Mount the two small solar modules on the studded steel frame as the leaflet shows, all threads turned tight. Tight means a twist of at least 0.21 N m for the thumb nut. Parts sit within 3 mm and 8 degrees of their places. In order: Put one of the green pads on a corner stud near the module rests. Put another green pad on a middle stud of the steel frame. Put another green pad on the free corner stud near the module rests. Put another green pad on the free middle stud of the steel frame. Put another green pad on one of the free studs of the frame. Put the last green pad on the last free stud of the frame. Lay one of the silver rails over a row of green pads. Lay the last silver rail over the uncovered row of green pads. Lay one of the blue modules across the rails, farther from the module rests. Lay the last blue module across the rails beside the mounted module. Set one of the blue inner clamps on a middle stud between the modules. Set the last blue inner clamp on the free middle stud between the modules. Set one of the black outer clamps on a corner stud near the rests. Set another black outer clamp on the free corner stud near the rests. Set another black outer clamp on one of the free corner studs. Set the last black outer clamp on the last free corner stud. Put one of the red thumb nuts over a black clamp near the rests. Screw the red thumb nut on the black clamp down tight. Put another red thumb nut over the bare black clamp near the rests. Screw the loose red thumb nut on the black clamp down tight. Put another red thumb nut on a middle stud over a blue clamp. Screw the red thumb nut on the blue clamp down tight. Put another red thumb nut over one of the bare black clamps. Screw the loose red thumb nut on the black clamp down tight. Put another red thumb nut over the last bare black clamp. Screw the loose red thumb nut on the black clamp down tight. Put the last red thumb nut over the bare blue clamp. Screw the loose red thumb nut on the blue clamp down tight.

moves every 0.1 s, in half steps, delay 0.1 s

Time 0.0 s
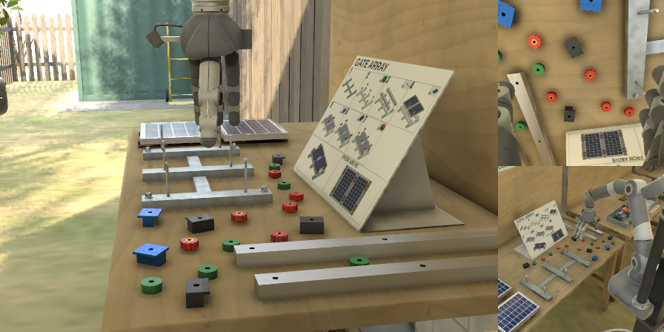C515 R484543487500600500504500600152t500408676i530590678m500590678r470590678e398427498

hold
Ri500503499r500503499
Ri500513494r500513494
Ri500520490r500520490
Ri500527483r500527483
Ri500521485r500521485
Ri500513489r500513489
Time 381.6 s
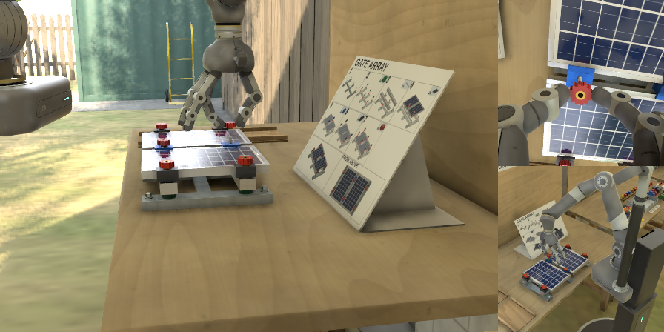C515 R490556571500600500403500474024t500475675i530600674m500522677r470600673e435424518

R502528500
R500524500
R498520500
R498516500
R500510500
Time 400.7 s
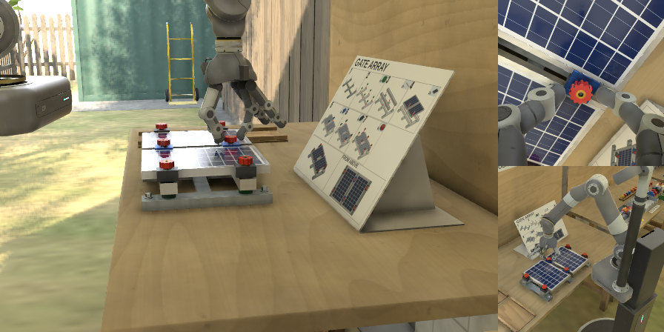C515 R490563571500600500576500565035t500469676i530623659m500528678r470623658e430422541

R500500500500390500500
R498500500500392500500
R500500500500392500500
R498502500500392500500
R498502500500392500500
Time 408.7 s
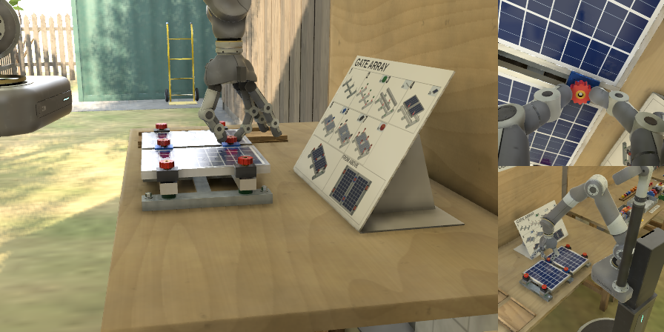C515 R490563571500600500593500537019t500477675i530604672m500520677r470602673e430422542

R500500498500606500500i500495502r500496502
R500502498500604500500i500495502r500497501
R498502498500604500500i500495502r500497501
R498502498500604498500e484502536
R498504498500604500500
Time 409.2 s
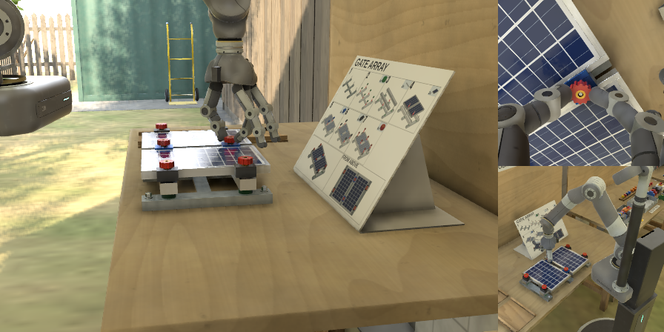C515 R491564571500600500581500441019t500477675i530596675m500520677r470595676e426423549

R498504498500604500500
R498502498500604500500
R498502498498602500500
R498504498498588500500
R498504498500568500500
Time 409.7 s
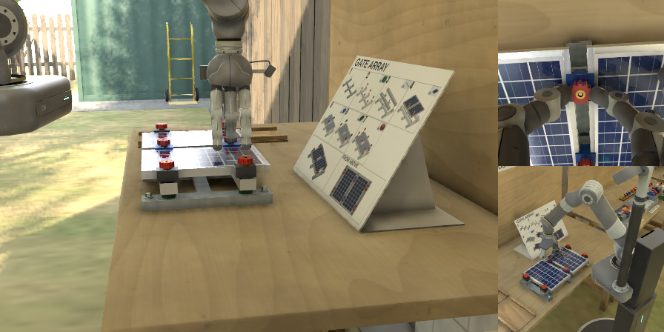C515 R490564571500600500496500400019t500477675i530595676m500520677r470594676e422424559

R498502498500540500500
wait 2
R498500498t500520492m500469486
R498498498t500508498m500487496
Rt500499500m500501500
R498496498t500498500m500502500
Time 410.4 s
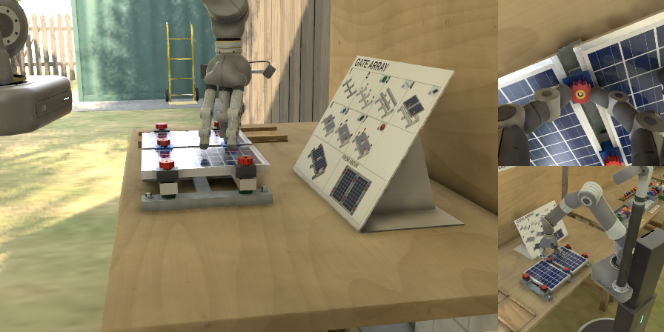C515 R490563571501600500473500404021t500476675i530595676m500520678r470594676e420424562

R494486497t500498499m500503499
R489474495500498500500t500497499m500503499
R466456484500492500500t500494500i500513493m500507500r500514493
R442440475500488500500i500517491m500507501r500520489
R427430470500484502500i500517490r500520488
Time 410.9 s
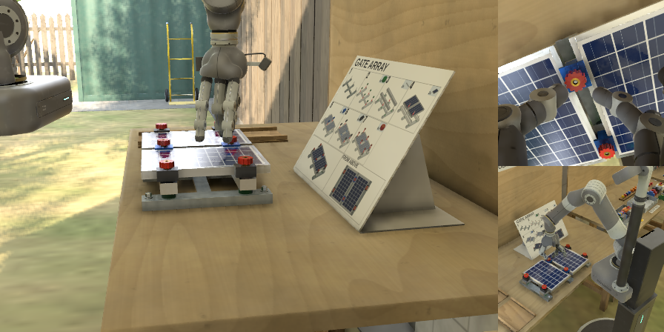C515 R487557569501600500475500403030t500471675i530598675m500525677r470598675e415420558

R421426465500484502500t500498501i500515490r500516489
R425430465500484502500i500513490r500511491
R433438470498484502500r500507494
R452456478498488502500i500505496r500503497
R471472489r500503497
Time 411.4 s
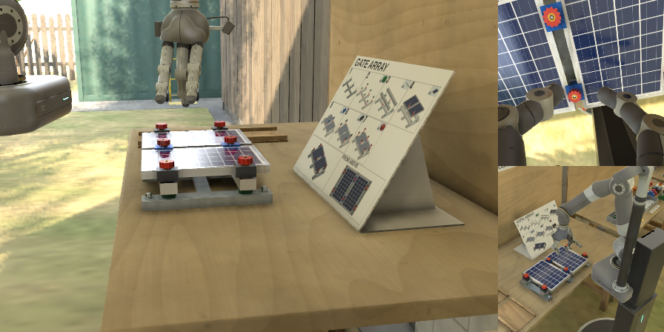C515 R467538560501600500489501401039t500468676i530622659m500530678r470621661e394408533

R487486494i500501499r500505496
R496496500498498502500
hold
hold
hold
